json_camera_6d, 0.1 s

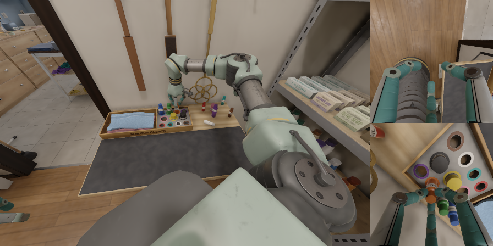R -50 -113 738, -2 62 78, -89 35 -30, 16, tips 0 -16 146, 14 8 147, -14 8 147. L -458 248 315, -11 58 81, -58 -70 42, 48, tips 0 32 147, 27 -16 147, -28 -16 147. Base. Head -36 46. Camera 545, 0 -69 -72
{"right": {"position": [-0.050, -0.113, 0.738], "rotation": [0.459, 0.703, -0.543, -0.888, 0.349, -0.298], "gripper": 0.016, "thumb": [0.000, -0.016, 0.146], "index": [0.014, 0.008, 0.147], "middle": [-0.014, 0.008, 0.147]}, "left": {"position": [-0.458, 0.248, 0.315], "rotation": [-0.808, 0.420, -0.414, -0.579, -0.698, 0.422], "gripper": 0.048, "thumb": [0.000, 0.032, 0.147], "index": [0.027, -0.016, 0.147], "middle": [-0.028, -0.016, 0.147]}, "base": [0.000, 0.000, 0.000], "head": [-0.621, 0.800]}

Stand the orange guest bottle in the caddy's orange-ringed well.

{"right": {"position": [-0.050, -0.112, 0.738], "rotation": [0.459, 0.703, -0.544, -0.888, 0.349, -0.298], "gripper": 0.001, "thumb": [0.000, -0.014, 0.145], "index": [0.011, 0.006, 0.145], "middle": [-0.011, 0.007, 0.146]}, "left": {"position": [-0.458, 0.248, 0.316], "rotation": [-0.808, 0.421, -0.413, -0.579, -0.697, 0.422], "gripper": 0.048, "thumb": [0.000, 0.032, 0.147], "index": [0.027, -0.016, 0.147], "middle": [-0.027, -0.016, 0.147]}, "base": [0.000, 0.000, 0.001], "head": [-0.621, 0.800]}
